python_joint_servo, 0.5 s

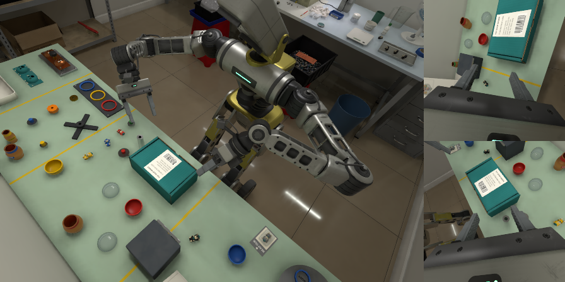R joints 63 53 -43 106 -80 80 -27, 462 -152 182, 18 65 -74, 96 -27 0, 70. L joints 91 63 -80 133 -112 68 -17, 440 153 178, 60 -30 -74, -79 -7 -61, 70. Torso joints 331. Base. Camera 751 366 833, -49 -34 -80, -70 70 13
right.servo_j([1.092, 0.921, -0.756, 1.850, -1.397, 1.396, -0.479])
right.gripper.move(0.070)
left.servo_j([1.593, 1.096, -1.394, 2.323, -1.962, 1.187, -0.301])
left.gripper.move(0.070)
torso.move(0.331)
base.move(0.000, 0.000, 0.000)

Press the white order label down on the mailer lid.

finish()
